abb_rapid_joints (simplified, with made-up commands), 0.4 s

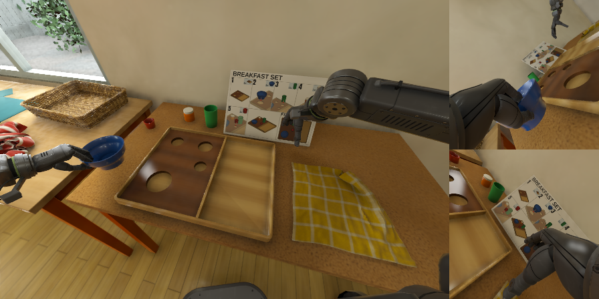R joints 114 66 -107 120 70 -69 58, 508 -254 175, 0 0 -100, 100 0 0, 81, tips 13 -10 103, 18 89 104, 3 90 105, -11 90 102, -24 88 86. L joints 24 86 -35 93 156 -43 -83, 502 377 109, 34 -40 -85, -56 64 -52, 0, tips 15 -29 104, 18 -42 105, 3 -38 104, -10 -39 102, -22 -44 92. Torso joints 612. Base. Camera 133 -7 504, 70 -7 -71, -10 -99 0
T_ROB_R: MoveAbsJ [114.4,66.4,-106.7,120.1,70.5,-68.7,58.1], v10, fine, tool0;
T_ROB_R: g_MoveTo 80.6;
T_ROB_R: Set_thumb [12.5,-10.4,103.3];
T_ROB_R: Set_index [17.8,89.0,104.3];
T_ROB_R: Set_middle [3.3,89.6,105.3];
T_ROB_R: Set_ring [-10.6,89.9,102.2];
T_ROB_R: Set_little [-23.7,87.8,85.8];
T_ROB_L: MoveAbsJ [24.0,85.8,-35.0,93.0,155.7,-43.1,-82.9], v10, fine, tool0;
T_ROB_L: g_MoveTo 0.0;
T_ROB_L: Set_thumb [14.6,-29.4,104.3];
T_ROB_L: Set_index [17.7,-41.8,105.2];
T_ROB_L: Set_middle [3.0,-38.3,103.5];
T_ROB_L: Set_ring [-10.3,-38.5,101.6];
T_ROB_L: Set_little [-22.4,-44.3,91.9];
Set_torso [612.0];
Set_base [0.0,0.0,0.0];

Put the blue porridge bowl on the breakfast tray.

T_ROB_R: MoveAbsJ [114.4,66.5,-106.7,120.2,70.4,-68.7,58.1], v10, fine, tool0;
T_ROB_L: MoveAbsJ [23.6,88.3,-36.6,115.4,145.4,-23.6,-68.7], v300, fine, tool0;
T_ROB_L: Set_thumb [16.6,-64.5,84.2];
T_ROB_L: Set_index [15.4,-21.1,93.8];
T_ROB_L: Set_middle [4.4,-32.3,100.6];
T_ROB_L: Set_ring [-9.4,-36.1,100.5];
T_ROB_L: Set_little [-22.3,-42.6,90.8];
Set_base [-0.1,0.0,0.0];
